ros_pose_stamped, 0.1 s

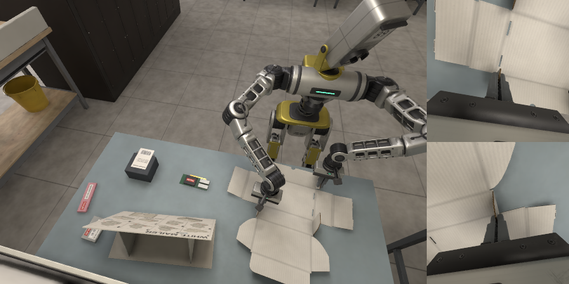R 518 -188 74, -3 -6 -100, -13 -99 7, 3. L 379 66 69, 16 -1 -99, -11 -99 -1, 3. Base. Camera 939 -297 1008, -59 -14 -79, -21 98 -1
right_pose: {position: {x: 0.5176, y: -0.1879, z: 0.0743}, orientation: {x: 0.997, y: -0.066, z: -0.012, w: 0.032}}
right_gripper: {position: 0.0026}
left_pose: {position: {x: 0.3788, y: 0.0657, z: 0.0692}, orientation: {x: 0.995, y: -0.053, z: 0.083, w: 0.000}}
left_gripper: {position: 0.0032}
base: {forward: 0.0000, left: 0.0000, turn_left: 0.000}

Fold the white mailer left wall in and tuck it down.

right_pose: {position: {x: 0.5071, y: -0.1840, z: 0.0751}, orientation: {x: 0.995, y: -0.072, z: 0.051, w: 0.049}}
right_gripper: {position: 0.0039}
left_pose: {position: {x: 0.3974, y: 0.0632, z: 0.0605}, orientation: {x: 0.998, y: -0.046, z: -0.044, w: -0.005}}
left_gripper: {position: 0.0041}
